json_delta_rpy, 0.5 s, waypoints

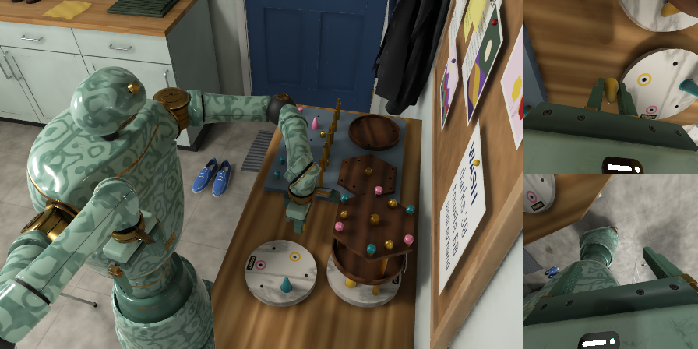R 274 -200 245, 0 0 -100, 0 -100 0, 110. L 503 149 74, -1 0 -100, 4 -100 0, 24. Base. Camera 744 -541 1016, -32 63 -71, 91 41 -5

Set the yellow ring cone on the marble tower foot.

{"right": {"position": {"x": -0.2, "y": 0.0, "z": 0.0}, "rotation": {"roll": 0.1, "pitch": 0.0, "yaw": 0.0}}, "left": {"position": {"x": 11.3, "y": -72.0, "z": -14.4}, "rotation": {"roll": -0.3, "pitch": -0.2, "yaw": -3.8}, "grip": 0.00}, "base": {"forward": 0.0, "left": -0.2, "turn_left": 0.0}}
